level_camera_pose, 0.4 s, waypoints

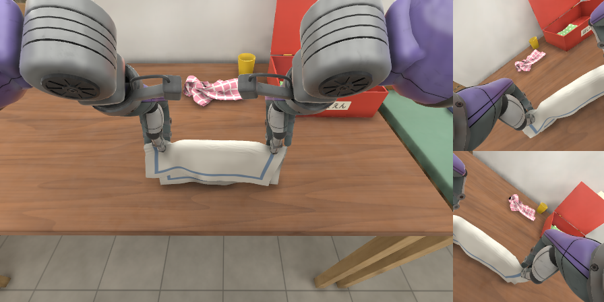R 87 289 275, 0 99 -12, -1 12 99, 0, tips 15 33 125, 21 47 124, 4 48 125, -13 47 121. L -120 289 273, 0 99 -11, 0 -11 -99, 0, tips 15 -40 123, 21 -55 125, 4 -55 125, -13 -51 122. Base. Head 0 49. Camera 426, 0 75 66, 100 0 0
R522572319500599488499512599000t500500500i500500500m500500500r500500500 L470572318500599489500489401000t500500500i500500500m500500500r500500500 B500500500 E500500

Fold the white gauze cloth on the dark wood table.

R522577323500598483499517598000t501515496i499493497m500497498 L470578323500599483500483401000t501491497i500506498m500503499r500499500
